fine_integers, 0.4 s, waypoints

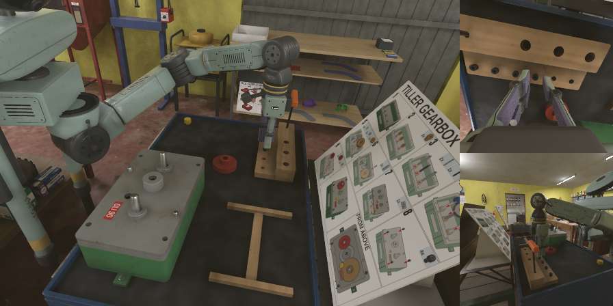R 736 8 58, 0 0 -100, -8 -100 0, 24. Base. Camera 558 -651 480, 9 81 -58, 100 -7 6
73619,847,5770,31382,-1200,14,2413,0,0,0

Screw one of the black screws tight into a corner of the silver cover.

73565,936,3762,31396,-1057,6,11,-2,13,3
